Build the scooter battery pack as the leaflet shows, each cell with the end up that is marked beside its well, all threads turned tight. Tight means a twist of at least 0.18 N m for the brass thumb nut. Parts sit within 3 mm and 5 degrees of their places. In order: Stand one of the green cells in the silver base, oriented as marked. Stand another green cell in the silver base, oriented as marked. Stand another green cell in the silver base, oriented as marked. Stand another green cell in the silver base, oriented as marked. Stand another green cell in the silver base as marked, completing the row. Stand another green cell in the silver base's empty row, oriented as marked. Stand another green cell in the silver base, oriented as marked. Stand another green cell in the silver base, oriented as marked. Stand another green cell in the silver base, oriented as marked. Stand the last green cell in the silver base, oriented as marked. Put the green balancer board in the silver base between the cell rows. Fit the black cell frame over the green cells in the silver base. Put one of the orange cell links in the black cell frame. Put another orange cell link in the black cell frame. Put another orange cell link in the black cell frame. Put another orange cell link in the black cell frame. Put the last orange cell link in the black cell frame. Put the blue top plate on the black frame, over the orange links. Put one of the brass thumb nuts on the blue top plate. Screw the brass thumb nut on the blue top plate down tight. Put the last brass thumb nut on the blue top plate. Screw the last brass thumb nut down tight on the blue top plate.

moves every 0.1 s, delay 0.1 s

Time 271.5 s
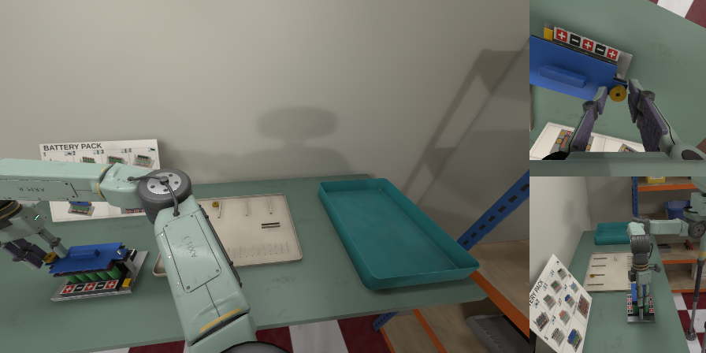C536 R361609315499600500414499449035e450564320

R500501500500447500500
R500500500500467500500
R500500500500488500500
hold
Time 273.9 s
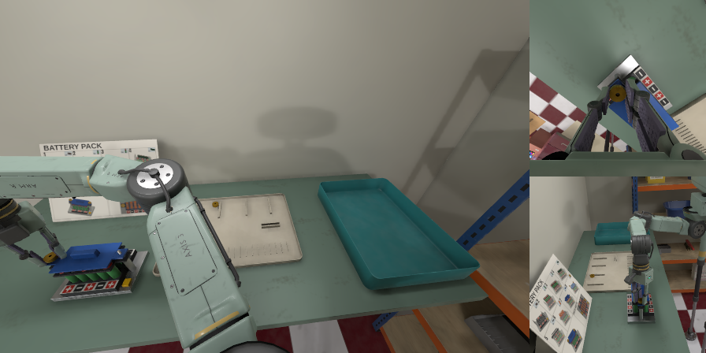C536 R361609315500600500568499573025e450557318

R500500500500556500500
R500500500500556500500
R500500500500556500500
R500500500500556500500
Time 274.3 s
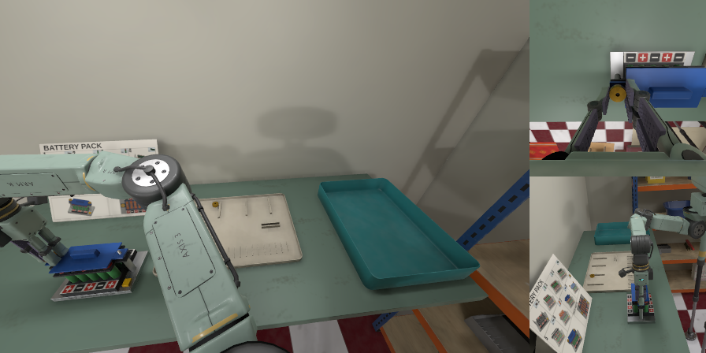C536 R361609315501600500600499500025e450554317

R500500500500556500500
R500500500500556500500
R500500500500553500500
R500500500500533500500
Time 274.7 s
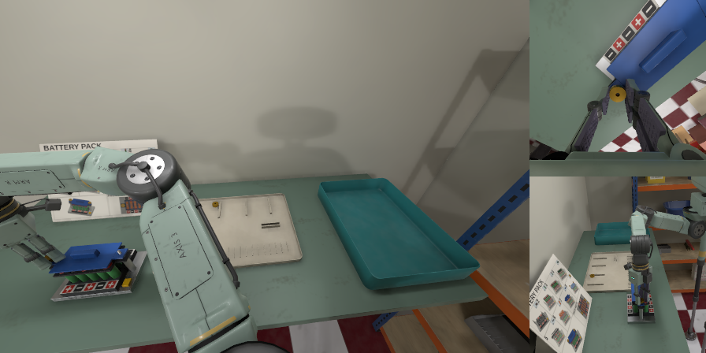C536 R361609315500600499569499428025e451551316

R500500500500513500500
R500500500500502500500
hold
R500500500500496500510
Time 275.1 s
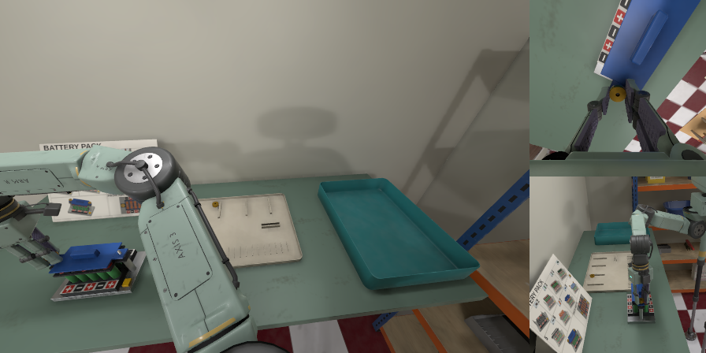C536 R361609315500600499553499415025e451550315

R500500500500477500500
R500500500500457500500
R500501501500446500500
R500501500500445500500
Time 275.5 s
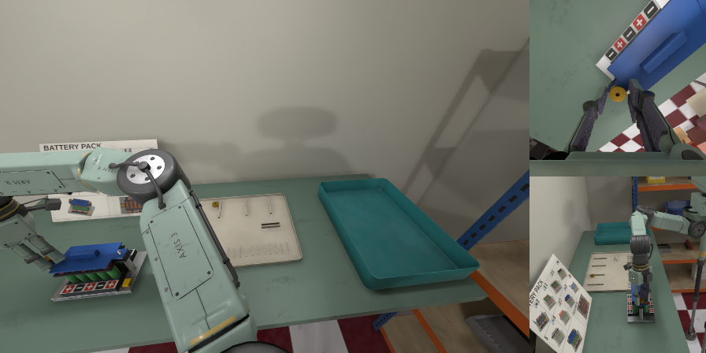C536 R361609315500600499583499444035e451551316

R500500500500445500500
R500499500500443500500
R500500500500444500500
R500500500500445500500
